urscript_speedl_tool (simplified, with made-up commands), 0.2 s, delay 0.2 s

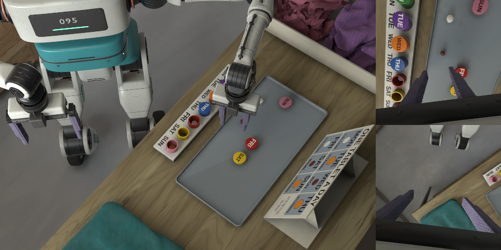R -387 1279 677, 0 100 0, 99 0 11, 128. L 96 1499 827, -1 100 0, 94 1 -33, 56. Base. Camera 1562, -3 88 48, 100 3 0

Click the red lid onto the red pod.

right: speedl(in_tool([0.000, 0.000, 0.000, 0.00, 0.00, 0.00]), a=5)
right: rq_move(0)
left: speedl(in_tool([-0.037, 0.104, 0.030, 0.00, 0.00, 0.00]), a=5)
left: rq_move(144)
set_base([0.000, 0.000, 0.00])
